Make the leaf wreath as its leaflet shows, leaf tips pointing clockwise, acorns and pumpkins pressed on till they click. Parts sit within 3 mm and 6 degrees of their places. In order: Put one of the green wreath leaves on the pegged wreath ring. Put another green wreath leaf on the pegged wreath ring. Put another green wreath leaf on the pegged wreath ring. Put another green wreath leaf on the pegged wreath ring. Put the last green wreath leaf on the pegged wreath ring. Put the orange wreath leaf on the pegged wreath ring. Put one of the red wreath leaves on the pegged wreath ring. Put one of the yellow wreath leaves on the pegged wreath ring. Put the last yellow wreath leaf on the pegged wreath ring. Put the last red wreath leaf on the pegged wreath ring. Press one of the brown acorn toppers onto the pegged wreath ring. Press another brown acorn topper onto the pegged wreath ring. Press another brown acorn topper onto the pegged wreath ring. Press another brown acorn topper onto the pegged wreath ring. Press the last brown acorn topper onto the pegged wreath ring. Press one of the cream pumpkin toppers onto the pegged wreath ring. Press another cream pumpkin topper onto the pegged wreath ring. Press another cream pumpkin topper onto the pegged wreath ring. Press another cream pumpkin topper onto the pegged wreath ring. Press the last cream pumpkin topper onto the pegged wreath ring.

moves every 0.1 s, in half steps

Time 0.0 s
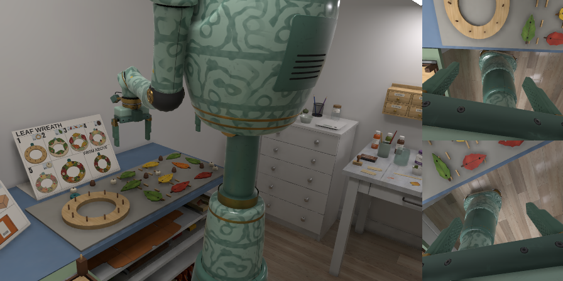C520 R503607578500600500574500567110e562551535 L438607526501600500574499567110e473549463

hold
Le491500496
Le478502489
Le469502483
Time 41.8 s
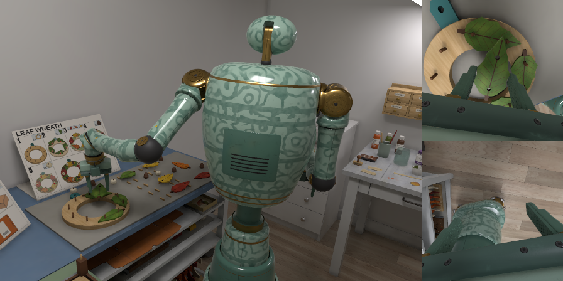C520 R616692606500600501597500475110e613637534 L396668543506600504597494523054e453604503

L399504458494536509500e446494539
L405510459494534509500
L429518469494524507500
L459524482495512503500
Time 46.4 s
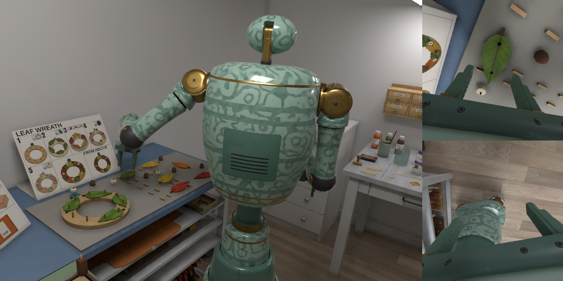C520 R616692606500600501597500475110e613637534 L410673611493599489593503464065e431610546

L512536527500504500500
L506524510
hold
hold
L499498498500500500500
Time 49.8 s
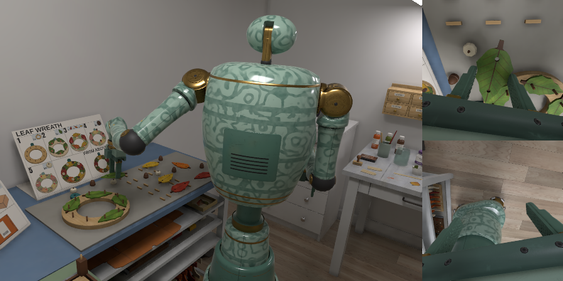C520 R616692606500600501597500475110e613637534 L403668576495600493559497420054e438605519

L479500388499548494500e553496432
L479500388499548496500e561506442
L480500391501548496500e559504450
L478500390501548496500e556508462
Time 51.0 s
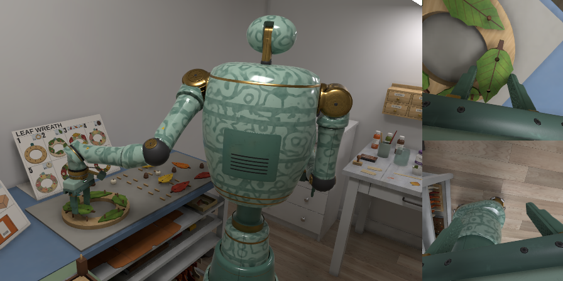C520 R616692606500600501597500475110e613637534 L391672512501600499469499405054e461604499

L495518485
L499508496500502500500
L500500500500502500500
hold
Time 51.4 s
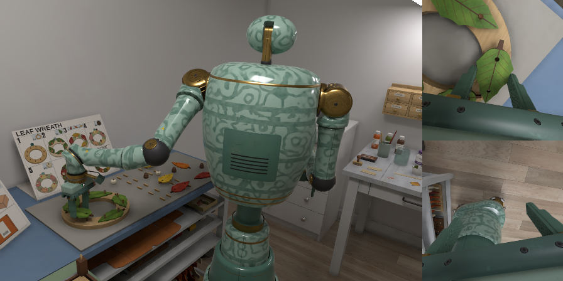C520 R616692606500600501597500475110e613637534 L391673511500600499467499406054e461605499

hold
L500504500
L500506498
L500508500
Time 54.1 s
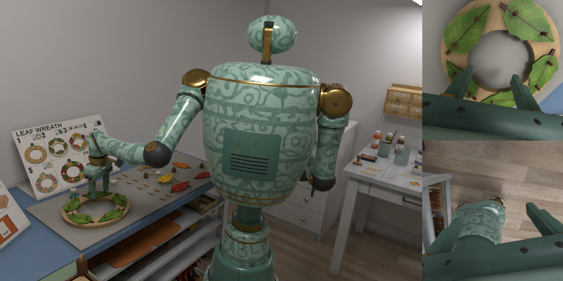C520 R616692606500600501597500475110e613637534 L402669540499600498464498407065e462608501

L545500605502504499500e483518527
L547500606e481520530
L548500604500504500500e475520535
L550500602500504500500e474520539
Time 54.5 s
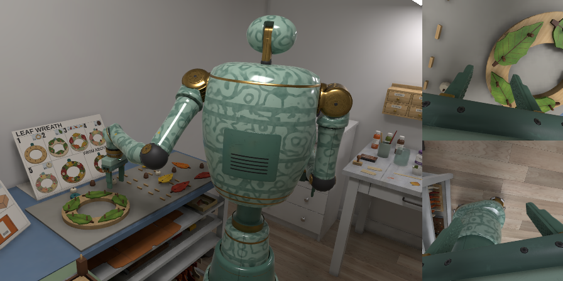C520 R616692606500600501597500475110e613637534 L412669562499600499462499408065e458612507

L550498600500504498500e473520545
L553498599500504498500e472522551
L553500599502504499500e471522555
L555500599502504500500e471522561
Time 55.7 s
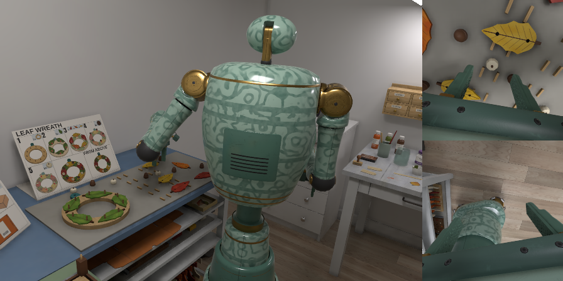C520 R616692606500600501597500475110e613637534 L448669622499600499454498411065e446624551

L567498590e522512591
L570502588502504499500e532512590
L570504586e543510588
L569518582500504498500e551510582
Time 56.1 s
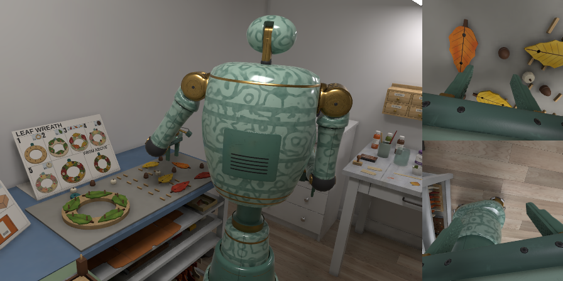C520 R616692606500600501597500475110e613637534 L462669641499600499452499412065e452626571

L563530572e551508570
L544540549502504499500e539506542
L523538524
L508526508
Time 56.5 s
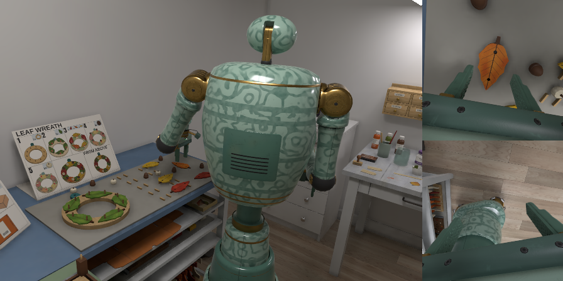C520 R616692607500600501597500475110e613637534 L471676652500600499450499413065e460627581

hold
hold
hold
hold
L500500498
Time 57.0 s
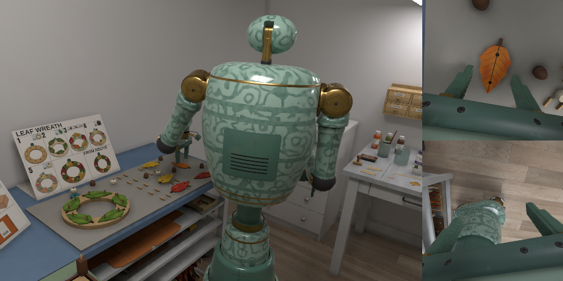C520 R616692606500600501597500475110e613637534 L472678652500600500450500414065e460627581

L501500496
hold
hold
hold
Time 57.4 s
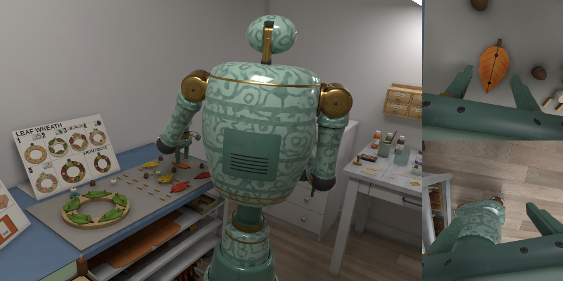C520 R616692606500600501597500475110e613637534 L472678652500600500450500414065e460627581

L500516500
L498530500
L499534498
L499524498
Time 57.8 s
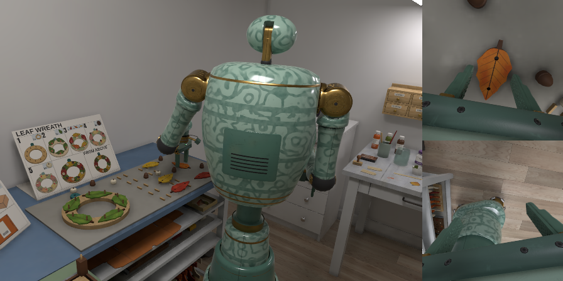C520 R616692606500600501597500475110e613637534 L472683652500600500450500414065e461628580

L500514500
L500506500
hold
hold
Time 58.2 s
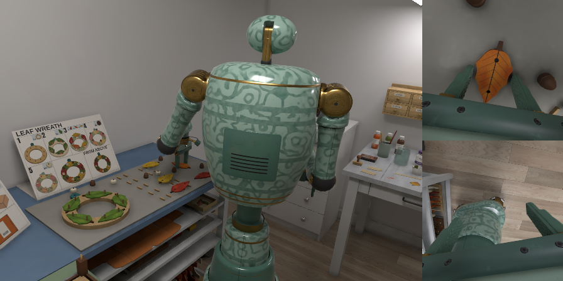C520 R616692606500600501597500475110e613637534 L472685652500600500450500414065e461628580

L500498500500498500460
L500498500500498500460
L500500500500500500460
L500500500500500500490
L500500500500500500490
L500500500500500500490
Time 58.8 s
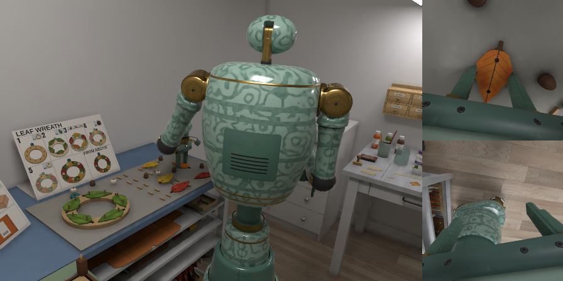C520 R616692606500600501597500475110e613637534 L472685652500600500450500413054e461628580

hold
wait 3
L500478498
L497454495
L482436481500496500500e485498486
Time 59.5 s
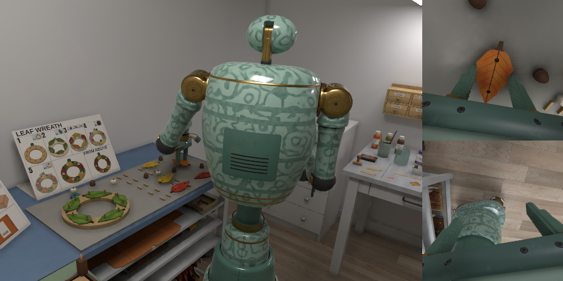C520 R616692606500600501597500475110e613637534 L471679651500600500450500413054e460627580

L464430463498490500500e474498471
L444444442498486500500e460496450
L431466426498486500500e454492434
L427486417498484500500e457490420
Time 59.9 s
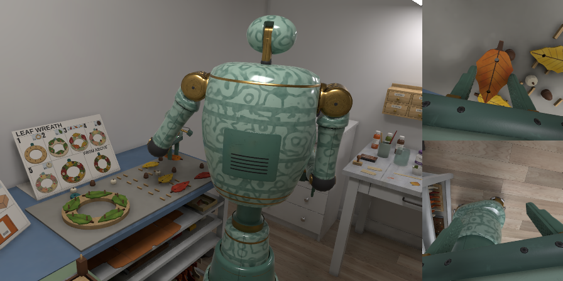C520 R616692606500600501597500475110e613637534 L459669639501600500459501409054e453627570

L428496413498484501500e465490414
L430500412498484501500e473488412
L431500410498484500500e482488410
L433500408500484500500e490486409
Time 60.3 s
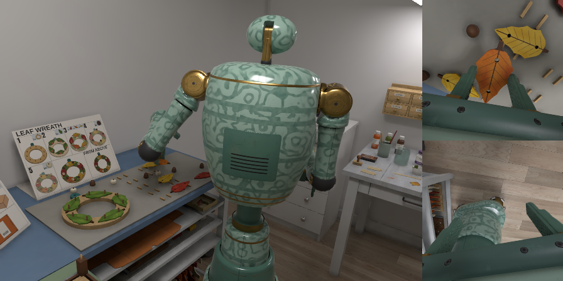C520 R616692606500600501597500475110e613637534 L445668621501600500470500405054e447624552

L436502407500484502500e498486411
L438500405498484501500e507486415
L442500404498484500500
L445500403500482500500
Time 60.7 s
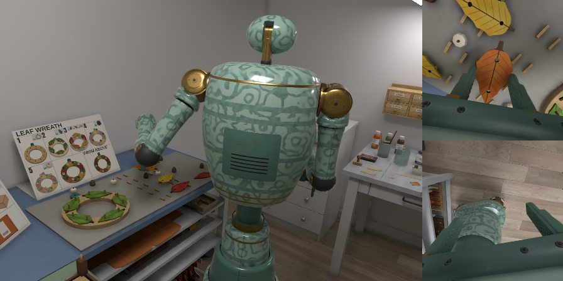C520 R616692606500600501597500475110e613637534 L432668601501600500482500402054e448621533

L447502401500482500500e526482422
L450502398498484500500e531484427
L454500397498484501500e534482432
L456500397500484502500e535480436
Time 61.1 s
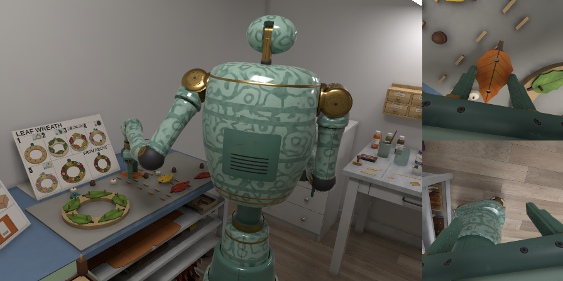C520 R616692606500600501597500475110e613637534 L422668580500600500494500400054e454618518

L459500396500484502500e536478441
L463500395500484500500e537478447
L465500393498484500500e538478451
L470500392498484500500e537480457
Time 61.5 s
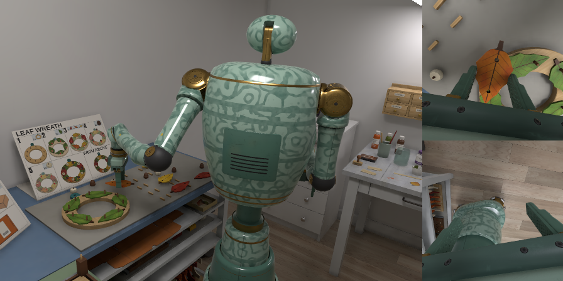C520 R616692606500600501597500475110e613637534 L414668558501600500505500400054e462613506

L472500393500484500500e538480460
L474500391500484500500e537480464
L477500390500484502500e534480469
L480502391500484502500e531480472
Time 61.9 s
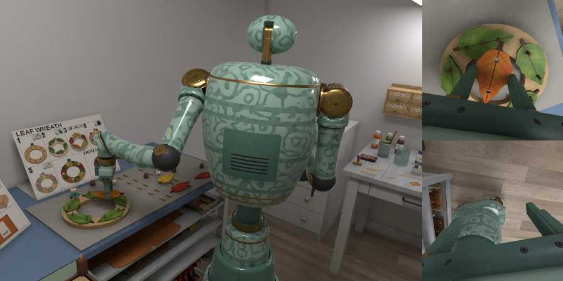C520 R616692606500600501597500475110e613637534 L409669535500600501517501401054e469609499

L484502392498484500500e528482476
L486506392498484500500e523486481
L489512399500484500500e519492488
L492520428500490502500
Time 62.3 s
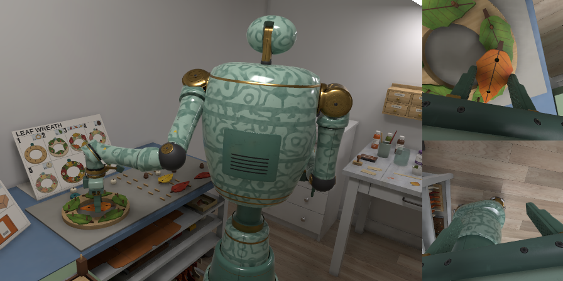C520 R616692606500600501597500475110e613637534 L406670514501600501528501404054e474606495

L497526458498494501500
L500520484
L501508496500500500500
L500500500
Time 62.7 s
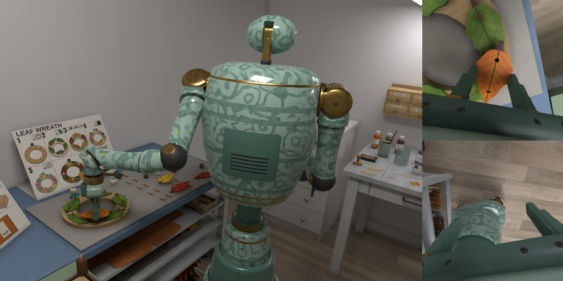C520 R616692606500600501597500475110e613637534 L406674510500600500529500404054e475607495

hold
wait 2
L500498502
L499498504
hold
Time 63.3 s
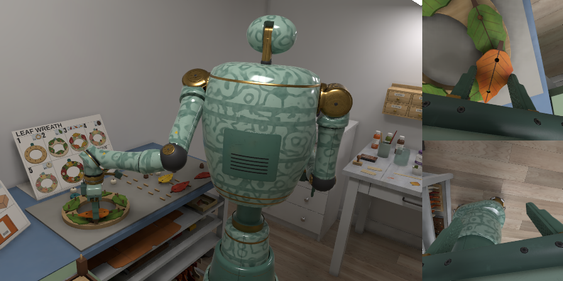C520 R616692606500600501597500475110e613637534 L406674511500600500529500404054e475607495

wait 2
L500502498
L500506498
L500508498
L500510498
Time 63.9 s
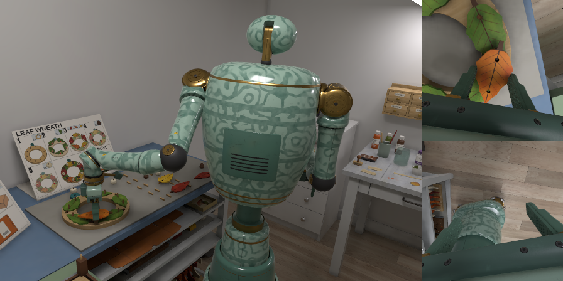C520 R616692606500600501597500475110e613637534 L406675511500600500529500404054e475607496

L500516500
L500520500
L500518500
L500510500
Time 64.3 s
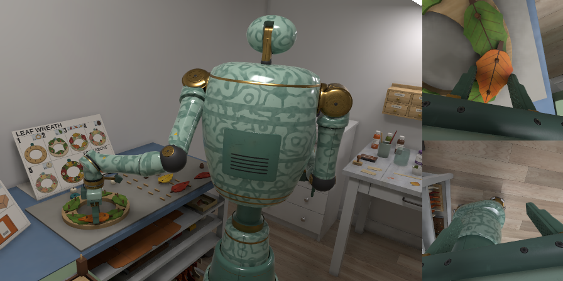C520 R616692606500600501597500475110e613637534 L406678511500600500529500404054e475608497

L500504500
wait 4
L500502498
hold
hold
L500502498500498500511
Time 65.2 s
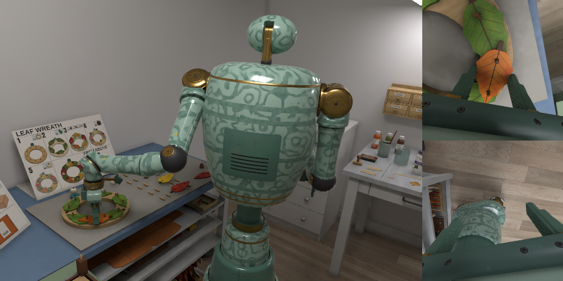C520 R616692606500600501597500475110e613637534 L406679511500600500529500404054e475609497

hold
hold
hold
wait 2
L501476506
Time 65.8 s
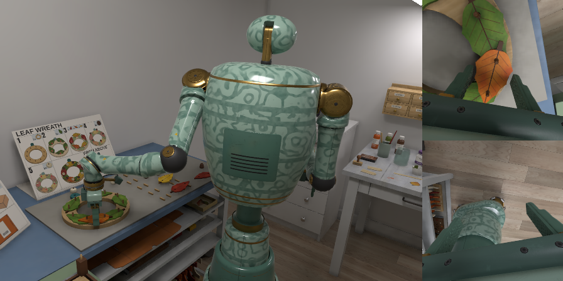C520 R616692606500600501597500475110e613637534 L406679510500600500530500405065e475609497

L498454518e496486489
L492450550500498500500e482490496
L486462585500496500500e465498508
L483476607500494500500e452504520
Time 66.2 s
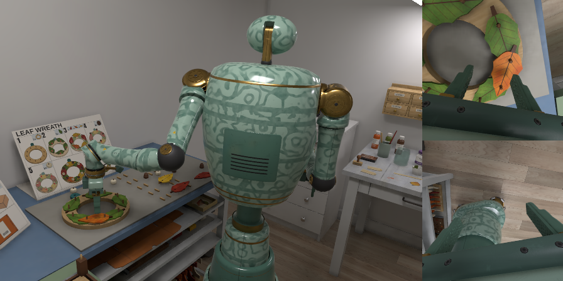C520 R616692606500600501597500475110e613637534 L405670520500600500531500405065e472607496

L486488614500492498500e448512529
L490494615500492498500e448516537
L493496616500492500500e449518542
L500498615500492500500e450516546
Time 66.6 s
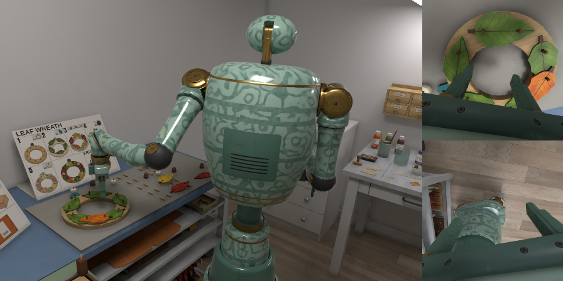C520 R616692606500600501597500475110e613637534 L402669544500600500537500407065e461610503

L506500616500492500500e454518549
L512498616502492500500e457518552
L518498615502492499500e459518554
L525498613502492499500e464518557
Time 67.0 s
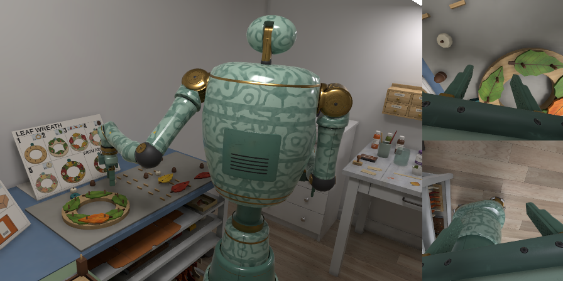C520 R616692606500600501597500475110e613637534 L404669568500600500542500409065e452613514

L534500611500492500500e467516560
L543500605500492500500e474516560
L552498601500492500500e478516559
L562498595502492500500e485516556
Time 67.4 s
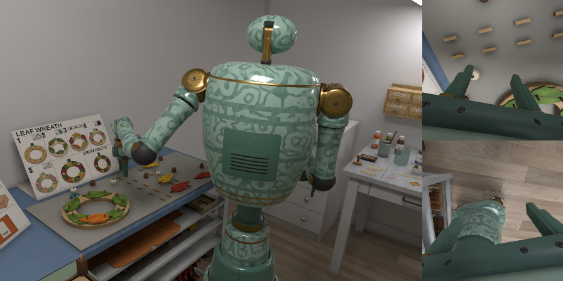C520 R616692606500600501597500475110e613637534 L413669590500600499547499412065e446617527

L569498590502492500500e489516555
L579498582500492498500e495518554
L587498574500492498500e500518551
L594500565500492498500e505518548
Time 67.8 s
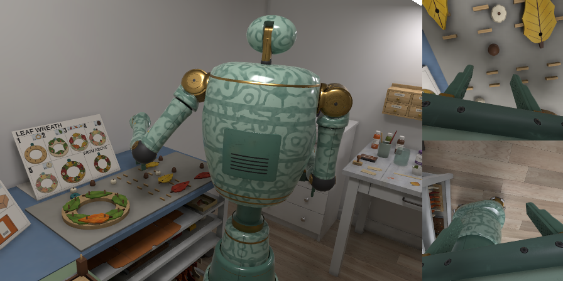C520 R616692606500600501597500475110e613637534 L429669608500600499552499415065e445620538

L597500558502492499500e510518545
L604500549502492499500e515520542
L607500542500492498500e521520544
L611500534500492498500e525522543
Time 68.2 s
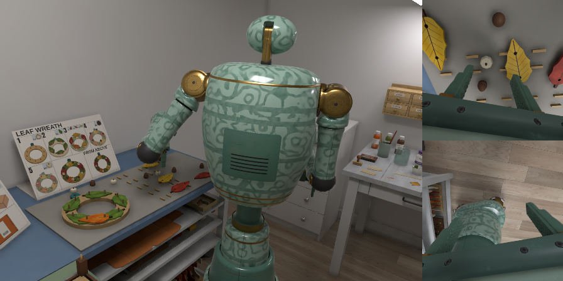C520 R616692606500600501597500475110e613637534 L450669619500600500557500418065e447624548

L610498530500492498500e529522542
L612500522500492498500e536524539
L615500517500492498500e544524539
L616504513500492500500e551524535
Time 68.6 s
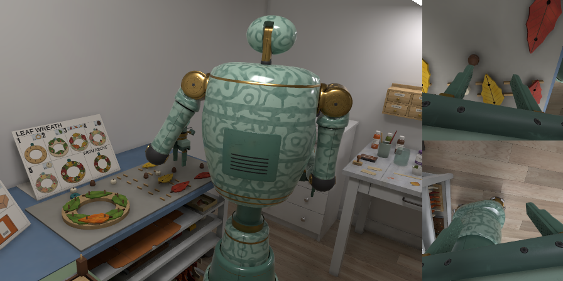C520 R616692606500600501597500475110e613637534 L474669624500600500562500422065e455629556

L613508508500492500500e559524530
L610520505500492498500e565524521
L600530503500494498500e562522515
L572536500500496498500
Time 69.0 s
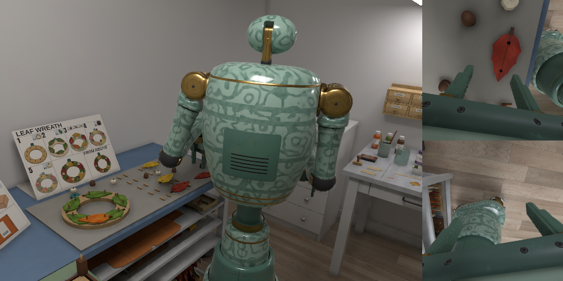C520 R616692606500600501597500475110e613637534 L496673625500600500566500425065e468634561

L541536499
L515524499500498498500
hold
hold
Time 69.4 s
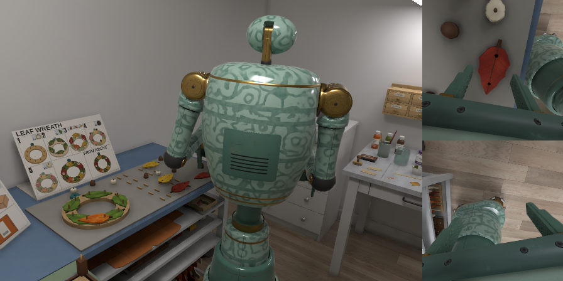C520 R616692606500600501597500475110e613637534 L502678625501600500567499426065e470635561

hold
hold
L500514498
L499530498500500502500
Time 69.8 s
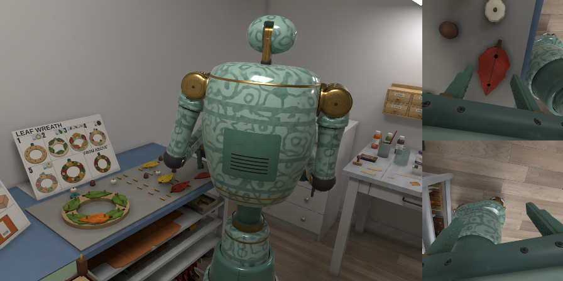C520 R616692606500600501597500475110e613637534 L502680625501600500567499426065e470635561

L499532498
L500524500
L500512500
L498504500
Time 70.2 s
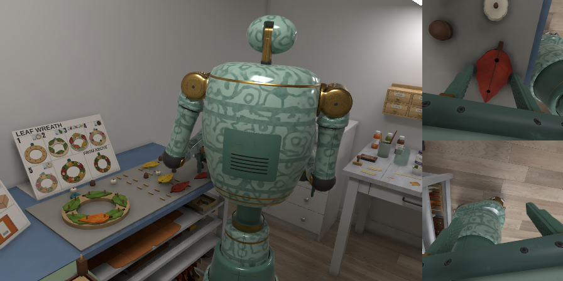C520 R616692606500600501597500475110e613637534 L502684625500600500567500426065e469635561

hold
L500500498
L500500500500500500460
L500500500498500500460
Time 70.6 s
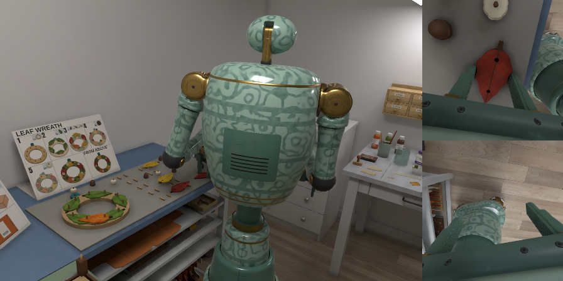C520 R616692606500600501597500475110e613637534 L502684625500600499567500426054e469635561

L500500500500500500460
L500500500500500500490
L500500500500500500490
L500500500500500500490
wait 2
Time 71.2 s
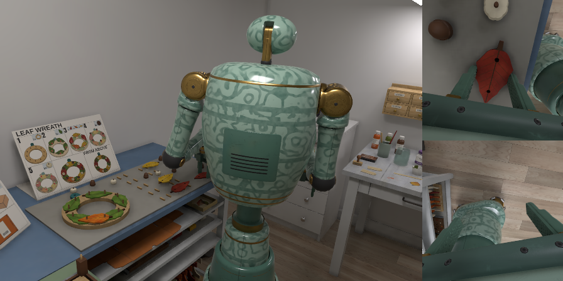C520 R616692606500600501597500475110e613637534 L502684625500600499567500426054e469635561

hold
hold
L500478498
L496456499500498500500
L472440504500486500500
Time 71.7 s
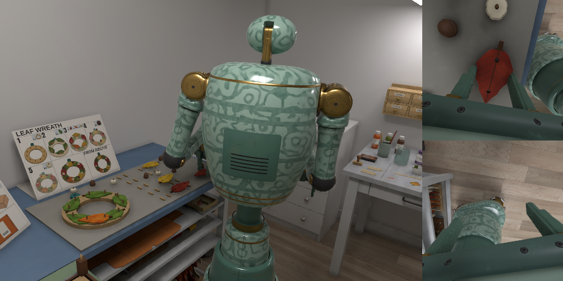C520 R616692606500600501597500475110e613637534 L501678625500600500568500427054e470635561

L445436506498472500500
L419448506498462500500
L402466506500454502500e459488492
L393482502500452502500e439478488
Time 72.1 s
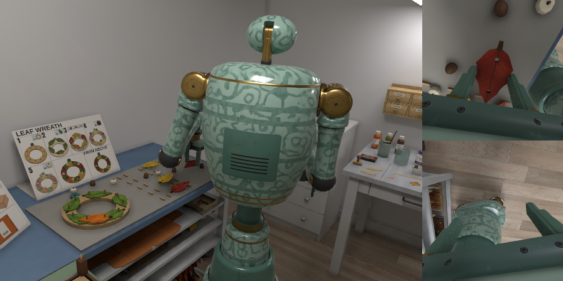C520 R616692606500600501597500475110e613637534 L484669626500600499586499449054e466634560

L390492497500452500500e444478483
L392496489500452500500e459484474
L393498483500452502500e470488470
L394498477500452502500e475486467
